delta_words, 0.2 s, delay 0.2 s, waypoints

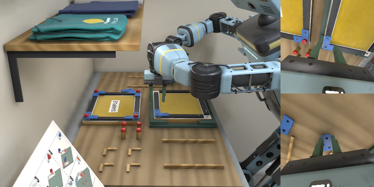R 175 613 1654, 0 100 0, 64 0 -77, 25. L 68 537 1214, 0 100 1, 100 0 -2, 40. Base. Camera 655, 0 39 92, 100 1 0

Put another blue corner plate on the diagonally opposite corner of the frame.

R right 11 up 58 near 26 ccw 29 close 25 L right 0 tipaway 0 B500500500
